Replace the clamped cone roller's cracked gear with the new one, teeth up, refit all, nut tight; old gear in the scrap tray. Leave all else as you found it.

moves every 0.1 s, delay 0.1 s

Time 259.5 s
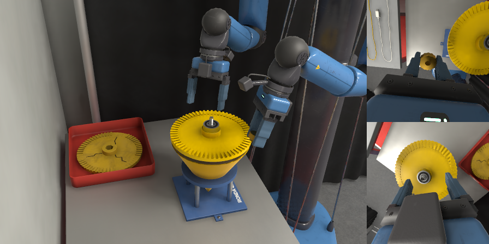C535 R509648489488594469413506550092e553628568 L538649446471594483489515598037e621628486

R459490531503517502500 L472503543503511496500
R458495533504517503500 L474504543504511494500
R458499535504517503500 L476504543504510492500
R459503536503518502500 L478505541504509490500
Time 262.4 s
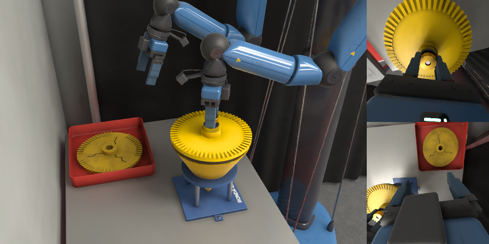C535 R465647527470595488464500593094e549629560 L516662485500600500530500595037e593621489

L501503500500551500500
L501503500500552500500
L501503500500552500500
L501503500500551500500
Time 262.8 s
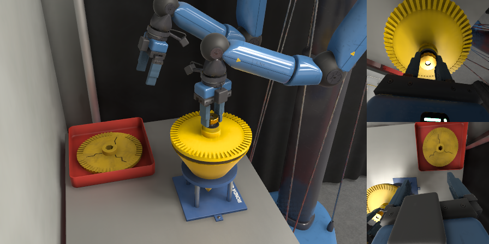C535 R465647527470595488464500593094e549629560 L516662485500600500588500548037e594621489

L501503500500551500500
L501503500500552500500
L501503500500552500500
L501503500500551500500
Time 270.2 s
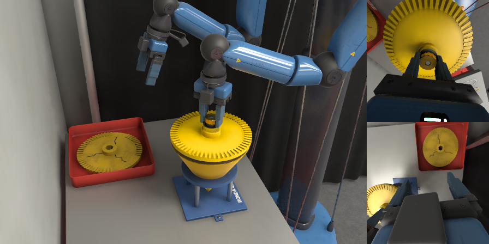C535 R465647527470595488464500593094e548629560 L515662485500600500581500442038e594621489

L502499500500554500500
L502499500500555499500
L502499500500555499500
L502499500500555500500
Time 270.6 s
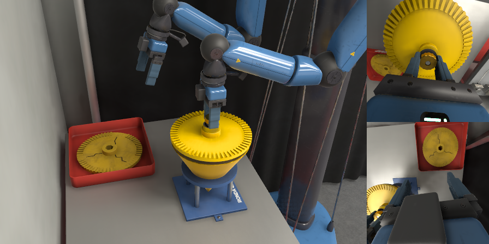C535 R464647528470595488464500593094e548629560 L515662485500600500512500401038e594621489

L502499500500554500500
L502499500500554499500
L502499500500554500500
L502499500500555500500
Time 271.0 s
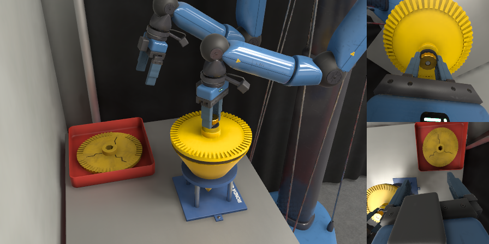C535 R465647527470595488464500593094e548629560 L515663485500600500434500425038e594621489

L502498500500555500500
L501498500500554500500
L501498500499554500500
L501498500500555500500
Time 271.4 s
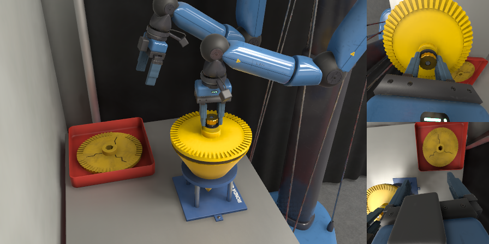C535 R465647527470595488464500593094e548629560 L516663485500600500400500498038e594621489

L501498499500555500500
L501498500500554500500
L501498500500554500500
L501498500500551500513
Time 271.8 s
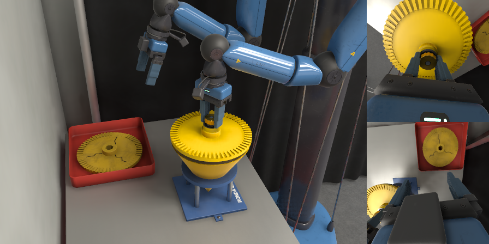C535 R465647527470595488464500593094e549629560 L516663485500600500432500573038e594621489

L501498500500531500500
L501498500500511500500
hold
L500500500500496500500
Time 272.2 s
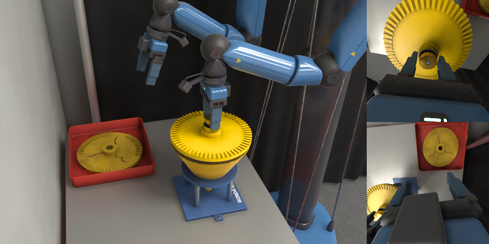C535 R465647527470595488464500593094e548629560 L516662485500600500475500597051e594621489

L500500500500476500500
L500500500500456500500
L500500500500447500500
L500500500500446500500
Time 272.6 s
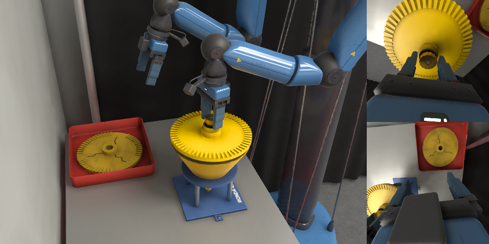C535 R465647527470595488464500593094e549629560 L516662485500600500443500582051e594621489

L501500500500446500500
L501500500500445500500
L500500500500445500500
L500499500500446500500
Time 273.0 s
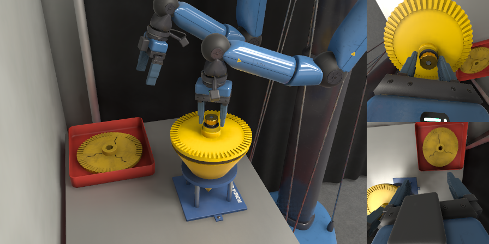C535 R465647527470595488464500593094e549629560 L516662485500600500401500513051e594621489

L500499500500446500500
L500500500500446500500
L500500500500446500500
L500500500500445500500
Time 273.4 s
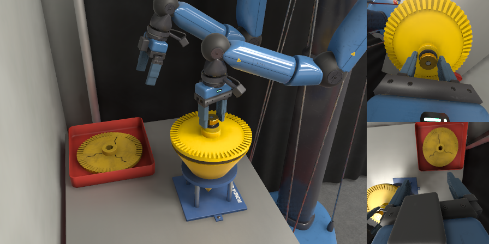C535 R465647527470595488464500593094e549629560 L516662485500600500424500435051e594621489

L500500500500445500500
L500499500500446500500
L500499500500446500500
L500500500500446500500
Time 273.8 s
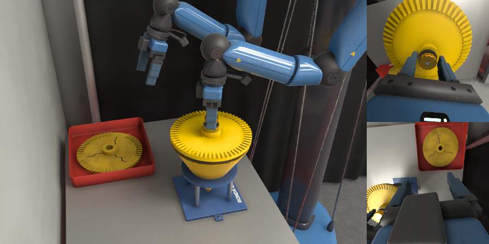C535 R465647527470595488464500593094e548629560 L516662485500600499497499400051e594621489

L501500500500445500500
L500500500500445500500
L500500500500446500500
L500499500500446501500
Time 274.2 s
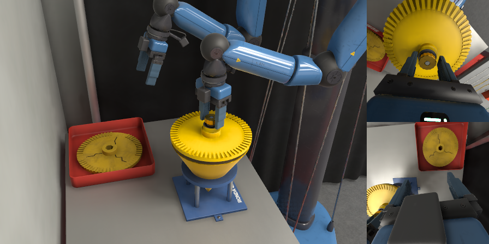C535 R465647527470595488464500593094e548629560 L516662485501600499573499431051e594621489

L500499500500446501500
L500500500500445500500
L501500500500445500500
L501500500500450500500
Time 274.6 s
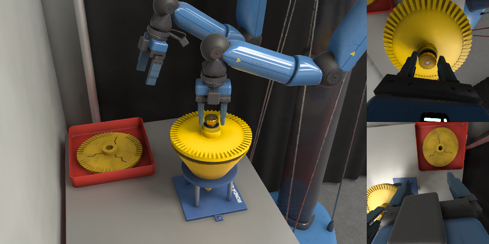C535 R465647527470595488464500593094e549629560 L516662485500600500600500508051e594621489

L500500500500469500500
L500500500500489500500
hold
L500499501500500500476
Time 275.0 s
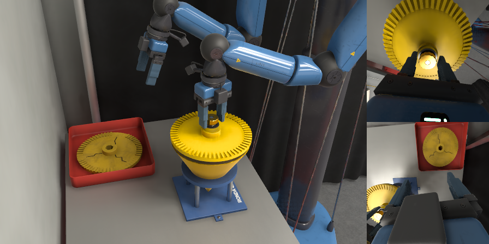C535 R465647527470595488464500593094e549629560 L516662485501600500584500554051e594621489

hold
L500500500
hold
hold
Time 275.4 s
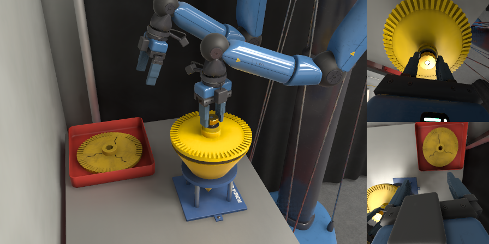C535 R465647527470595488464500593094e548629560 L516662485500600500584500554037e593621489

hold
L501500500500504500500
L501500500500524500500
L501500500500544500500
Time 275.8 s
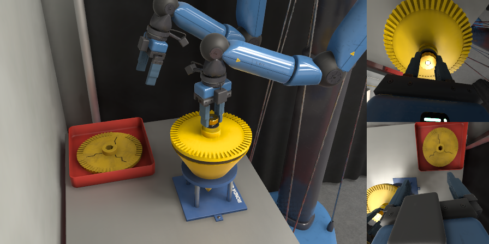C535 R465647527470595488464500593094e548629560 L516662485500600500586500552037e594621489

L501500500500553500500
L501500500500554500500
L501500500500554500500
L501500500500555500500
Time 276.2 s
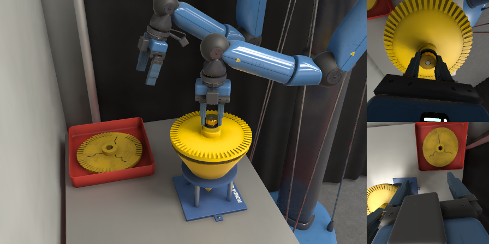C535 R465647527470595488464500593094e548629560 L516662485500600500598500480037e594621489

L501500500500555500500
L501500500500554499500
L501500500500554499500
L501499500500555500500
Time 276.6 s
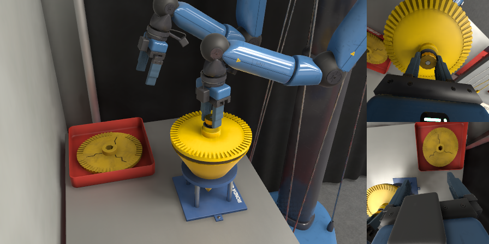C535 R465647527470595488464500593094e548629560 L516662485500600500551500414037e594621489

L502499500500555499500
L502499500500554499500
L502499500500554500500
L501499500500555500500
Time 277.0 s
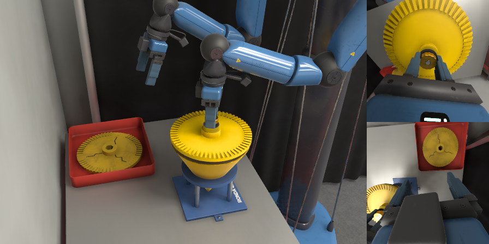C535 R464647527470595488464500593094e548629560 L516662485500600500470500404037e594621489

L501499500500555499500
L501499500500555500500
L501499500500554500500
L501499500499554500500
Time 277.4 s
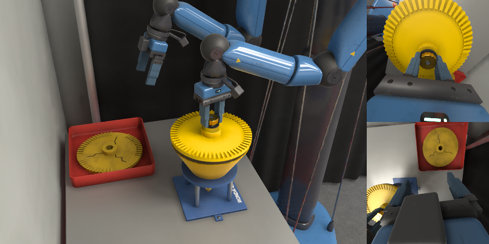C535 R465647527470595488464500593094e548629560 L516662485500600500409500458037e594621489

L501499500500554500500
L501499500500555500500
L501499500500555500500
L501499500500554500500
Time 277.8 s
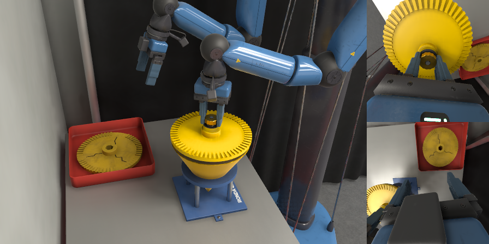C535 R465647527470595488464500593094e548629560 L516662485500600500408500539037e594621489

L501499500500554500500
L501499500500551500514
L501499500500532500500
hold
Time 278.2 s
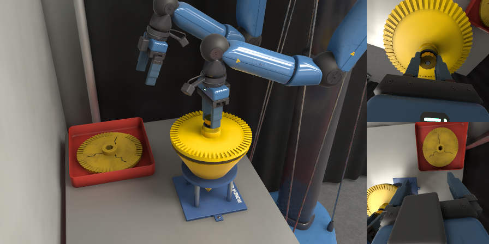C535 R465647527470595488464500593094e548629560 L516663485500600500465500594037e594621489

hold
hold
hold
hold
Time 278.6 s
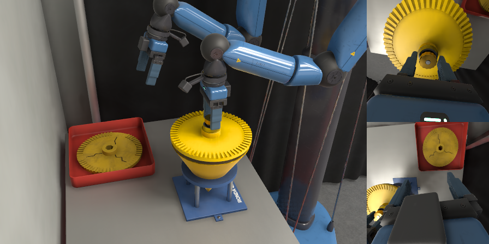C535 R465647527470595488464500593094e549629560 L516662485500600500474500597051e594621489

hold
L500499500500477500500
L500499500500454500500
L500500500500446500500
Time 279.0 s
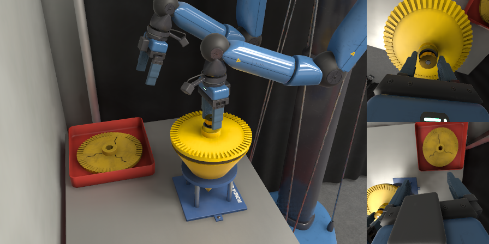C535 R465647527470595488464500593094e549629560 L516662485500600500451500587051e594621489

L500500500500446500500
L500500500499446500500
L500500500499445500500
L500500500500445500500
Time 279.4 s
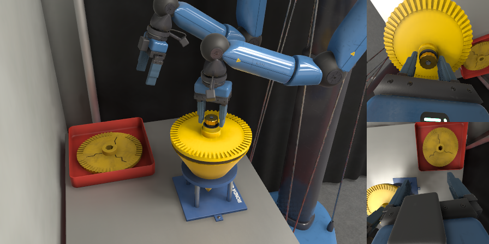C535 R465647527470595488464500593094e549629560 L516662485500600499403500523051e594621489

L501499500500446500500
L501499500500446500500
L500500500500446500500
L500500500500446500500
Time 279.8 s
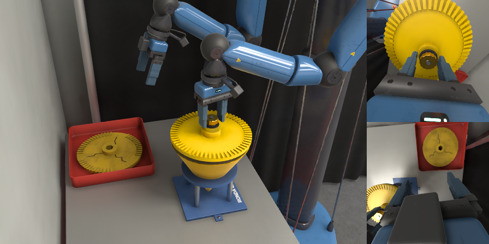C535 R465647527470595488464500593094e548629560 L516662485500600500418500443051e594621489

L500500500500445500500
L500500500500445500500
L500500500500446500500
L500499500500446500500
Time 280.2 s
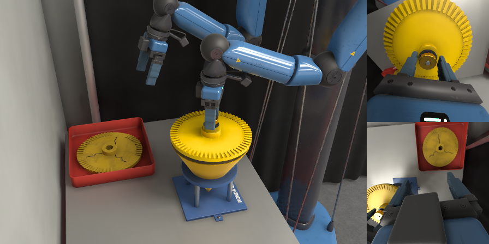C535 R465647527470595488464500593094e548629560 L516662485500600500487500401051e594621489

L500499500500446500500
L500500500500446500500
L500500500500445500500
L500500500500445500500
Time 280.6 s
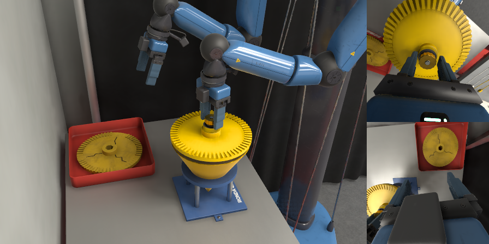C535 R465647527470595488464500593094e548629560 L516662485501600500565500424051e593621489

L501499500499446500500
L501499500499446500500
L500500501500446501500
L500500500500446501500
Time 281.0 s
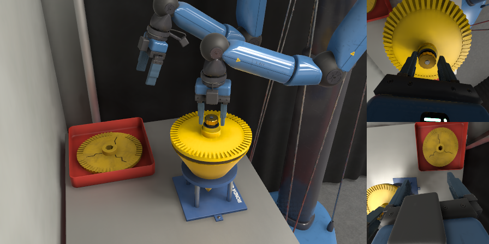C535 R465647527470595488464500593094e549629560 L516662485501600500600499497051e594621489

L500500500500449500500
L500500500500469500500
L500500500500490500500
hold
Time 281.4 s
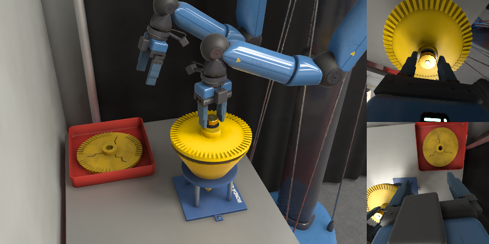C535 R465647527470595488464500593094e549629560 L516662485500600500585500553051e594621489

L500499500500500500476
hold
hold
hold
hold
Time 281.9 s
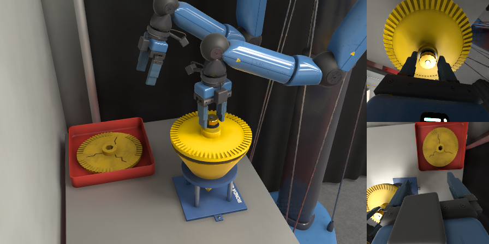C535 R465647527470595488464500593094e548629560 L516662485500600500585500553047e594621489

hold
L501500501500504500500
L501500501500523500500
L501500501500544500500
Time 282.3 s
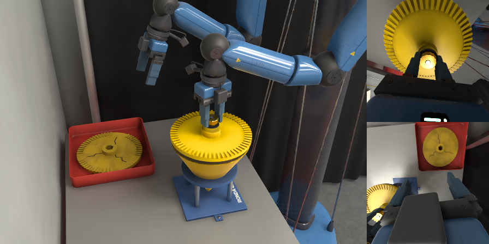C535 R465647527470595488464500593094e548629560 L516662485500600500586500551038e594621489

L501500501500553500500
L501500501500555500500
L501500501500555500500
L501500501500554500500
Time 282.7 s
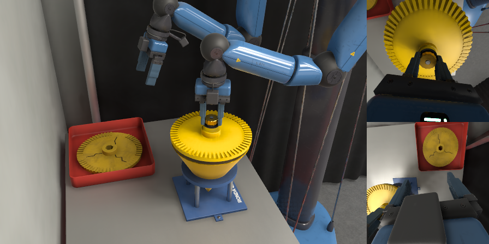C535 R465647527470595488464500593094e548629560 L516662485500600500598500480038e594621489

L501500501500554500500
L502500500500555499500
L502500500500555499500
L502500500500555500500
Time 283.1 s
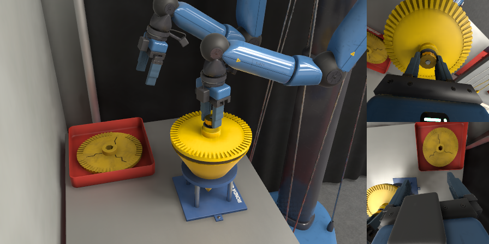C535 R465647527470595488464500593094e548629560 L515662485500600500551500414038e594621489

L502500500500555499500
L502500500500555499500
L502500500500555500500
L502500500500555500500
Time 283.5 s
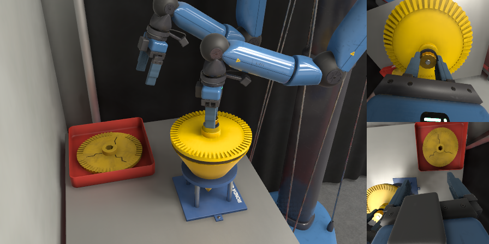C535 R465647528470595488464500593094e548629560 L515662485500600500470500405038e594621489

L502500500500555500500
L502499500500554500500
L502499500500554500500
L501499500500555500500
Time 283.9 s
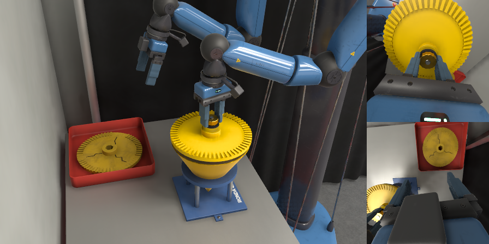C535 R465647527470595488464500593094e548629560 L516662485500600500409500458038e594621489

L501499500500555500500
L501499499500555500500
L501499499500554500500
L501499500500554500500
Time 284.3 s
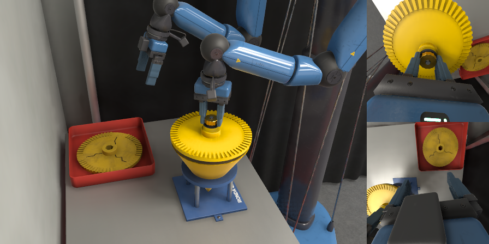C535 R465647527470595488464500593094e549629560 L516662485500600500408500540038e594621489

L501499500500554500500
L501499500500551500513
L501499500500532500500
hold
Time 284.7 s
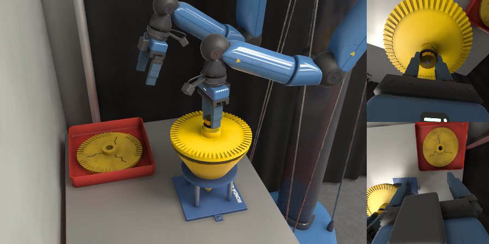C535 R465647527470595488464500593094e548629560 L516662485500600500465500594038e594621489

hold
L501499500500500500500
hold
L500500500500496500500
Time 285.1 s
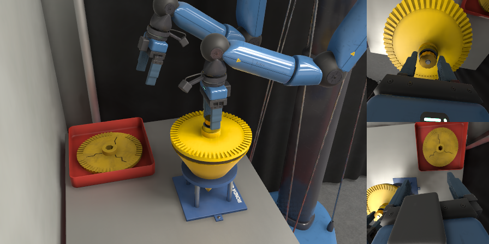C535 R465647527470595488464500593094e548629560 L516662485500600500474500597051e594621489

L500500500500477500500
L500500500500457500500
L500500500500448500500
L500499500500446500500
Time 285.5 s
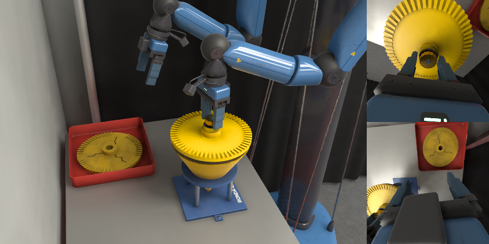C535 R465647527470595488464500593094e549629560 L516662485500600500443500582051e594621489

L500499500500446500500
L500500500500446500500
L500500500500446500500
L500500500500446500500
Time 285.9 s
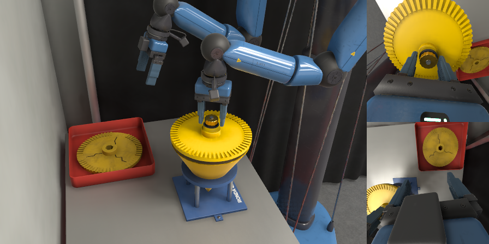C535 R465647527470595488464500593094e549629560 L516662485500600500401500514051e594621489

L500500500500446500500
L501500500500446500500
L501500500500446500500
L500499500500446500500
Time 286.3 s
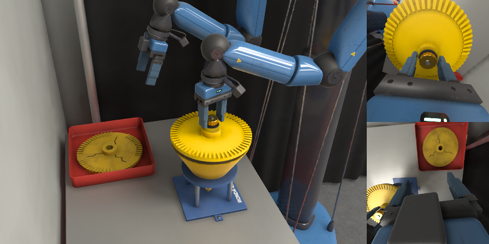C535 R465647527470595488464500593094e548629560 L516662485500600500423500436051e594621489

L500499500500446500500
L500500500500446500500
L500500500500446500500
L500500500500446500500
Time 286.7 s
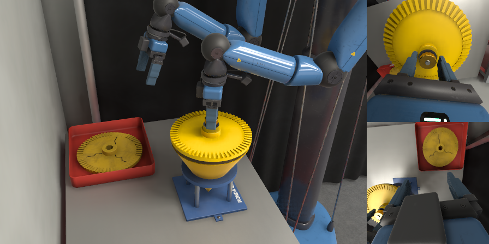C535 R465647527470595488464500593094e548629560 L516662485500600500495500400051e594621489

L500500500500446500500
L500499500500446500500
L500499500500446500500
L500500500500446500500
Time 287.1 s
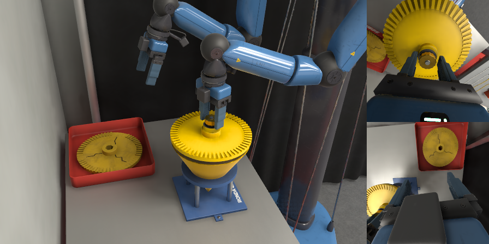C535 R465647527470595488464500593094e548629560 L516662485500600499571499429051e594621489

L500500500500446501500
L500500500500446501500
L501500500500445500500
L501500500500449500500
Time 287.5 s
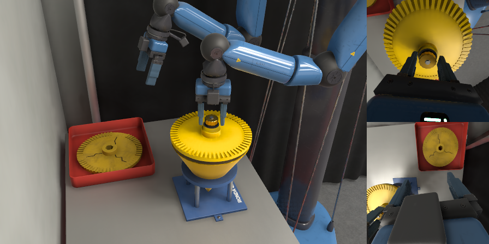C535 R465647527470595488464500593094e548629560 L516662485500600500600500504051e594621489

L500499500500469500500
L500499500500490500500
hold
L500500501500500500460
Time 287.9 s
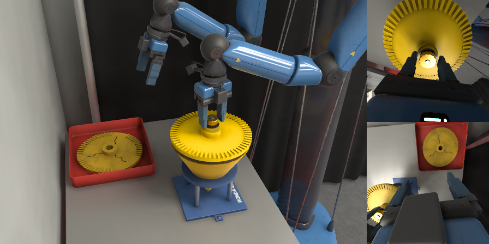C535 R465647527470595488464500593094e549629560 L516662485500600500586500551051e594621489

L500500501500500500460
L500500500500500500460
hold
L501500500500500500462
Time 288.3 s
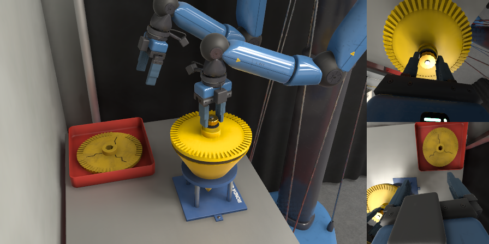C535 R465647527470595488464500593094e548629560 L516662485500600499586500551038e594621489

hold
hold
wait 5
L501500500500523500500
L501500500500547500500
